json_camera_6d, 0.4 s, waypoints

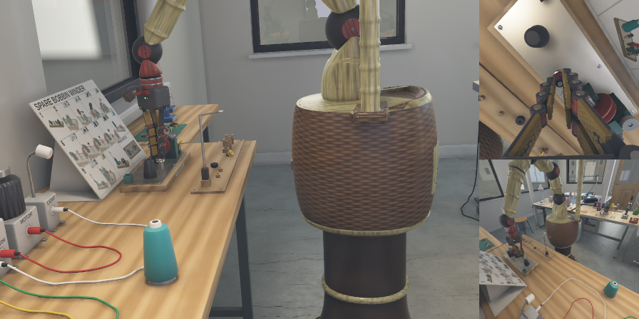R -230 -33 1581, 8 96 28, -73 -14 67, 11. Base. Camera 471, -7 -96 -28
{"arm": {"position": [-0.230, -0.033, 1.581], "rotation": [-0.682, 0.255, -0.685, -0.727, -0.136, 0.673], "gripper": 0.011}, "base": [0.000, 0.000, 0.000]}

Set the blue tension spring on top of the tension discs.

{"arm": {"position": [-0.230, -0.029, 1.582], "rotation": [-0.682, 0.255, -0.685, -0.727, -0.136, 0.673], "gripper": 0.008}, "base": [0.000, 0.000, 0.000]}
